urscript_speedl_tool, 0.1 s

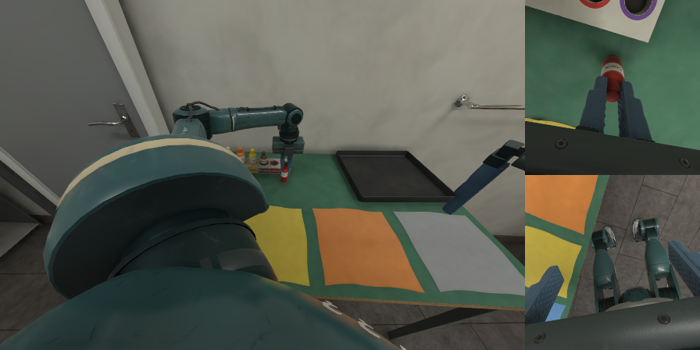R 273 172 89, 0 100 0, 50 0 -87, 110. L 92 435 553, 0 100 0, 100 0 0, 13. Base. Head 60 41. Camera 521, 0 66 75, 100 0 0

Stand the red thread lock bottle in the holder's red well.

speedl(in_tool([0.000, 0.000, 0.000, 0.00, 0.00, 0.00]), a=5) # right
rq_move(0) # right
speedl(in_tool([0.000, 0.000, -0.088, 0.00, 0.00, 0.00]), a=5) # left
rq_move(255) # left
set_base([0.000, 0.000, 0.00])
set_head([0.00, 0.00])
